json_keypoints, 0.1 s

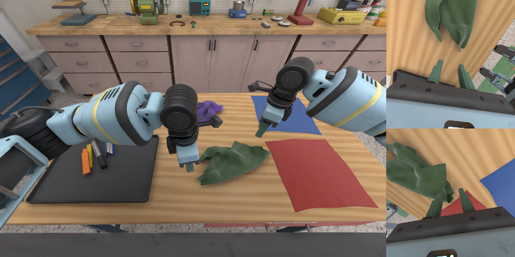R 511 -240 964, -1 7 -100, 87 -50 -4, 39. L 386 13 963, 0 -6 -100, -98 -17 1, 37. Base. Head 0 49. Camera 166 0 1361, 66 0 -75, 0 -100 0
{"right": {"points": [511.2, -248.1, 1083.7, 485.1, -225.8, 965.1, 535.9, -254.8, 962.9]}, "left": {"points": [386.7, 19.9, 1082.7, 358.3, 7.8, 963.3, 414.4, 17.7, 962.6]}, "base": [0.0, 0.0, 0.000], "head": [-0.001, 0.849]}

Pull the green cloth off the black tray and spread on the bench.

{"right": {"points": [513.0, -234.5, 1077.9, 489.5, -212.3, 958.7, 535.0, -249.3, 957.3]}, "left": {"points": [382.2, 9.1, 1077.0, 355.2, -1.7, 957.4, 407.8, 10.5, 956.7]}, "base": [0.1, 0.1, 0.000]}
